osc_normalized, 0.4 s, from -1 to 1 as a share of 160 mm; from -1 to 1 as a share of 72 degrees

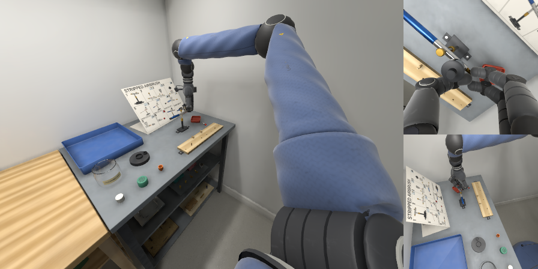R 870 -461 114, -1 0 -100, 85 -53 -1, 0, tips 0 -9 159, 15 8 161, -15 4 159. Base. Camera 130 -56 465, 70 -47 -54, -56 -83 0

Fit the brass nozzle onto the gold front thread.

[0.000, 0.000, 0.000, 0.000, 0.000, 0.000, 0.89, 0.000, -0.064, 0.001, 0.000, 0.059, 0.000, 0.000, 0.068, 0.006, 0.000, 0.000, 0.000]
